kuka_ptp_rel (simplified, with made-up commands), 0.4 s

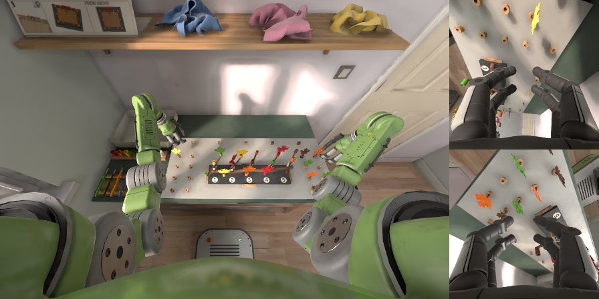R joints 43 18 40 54 134 147 -61, 488 -504 1024, 13 17 -98, -81 59 0, 34, tips 19 -25 146, 18 25 147, -18 25 146, -18 -25 146. L joints 14 15 46 45 148 138 -49, 590 233 1018, 4 -34 -94, 98 19 -3, 26, tips 19 21 146, 18 -21 146, -18 -21 147, -18 21 146. Torso joints 827. Base. Head 0 57. Camera 105 -1 1660, 54 0 -84, 0 -100 0

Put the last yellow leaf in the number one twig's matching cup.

R: PTP_REL {A1 0.03, A2 0.04, A3 -0.05, A4 -0.03, A5 0.04, A6 -0.03, A7 -0.01}
R: GRIP(33.8)
L: PTP_REL {A1 5.25, A2 13.11, A3 -17.01, A4 -10.79, A5 8.12, A6 -14.78, A7 -7.94}
L: GRIP(26.3)
